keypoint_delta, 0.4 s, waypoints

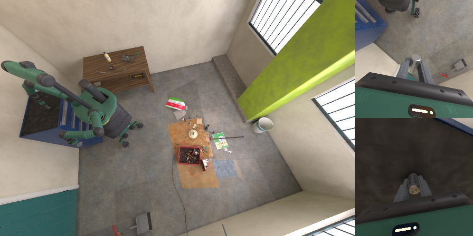R -1768 1412 742, -20 96 -20, 71 0 -70, 26. L -1116 1339 237, -12 98 -17, 79 0 -61, 26. Base. Camera 2402, -1 92 38, 100 1 0

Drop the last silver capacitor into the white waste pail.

R500510499519501484482501520 L501500500479500515519500484 B500500500
